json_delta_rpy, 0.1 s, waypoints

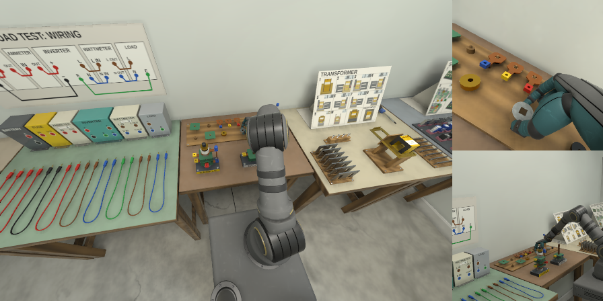R 582 -48 31, 1 39 -92, 100 -2 0, 16, tips 12 20 105, 13 59 105, 5 38 53. Base. Head -10 52. Camera 14 146 613, 61 -11 -79, -17 -99 0

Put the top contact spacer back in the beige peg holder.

{"arm": {"position": {"x": -0.3, "y": -0.7, "z": -12.2}, "rotation": {"roll": 0.0, "pitch": 0.0, "yaw": -0.2}, "grip": 0.01, "thumb": {"thumb_x": 1.8, "thumb_y": 11.0, "thumb_z": -2.9}, "index": {"index_x": 1.4, "index_y": -10.3, "index_z": -1.9}, "middle": {"middle_x": 0.0, "middle_y": 0.0, "middle_z": -0.1}}, "base": {"forward": -0.2, "left": 0.0, "turn_left": 0.0}}
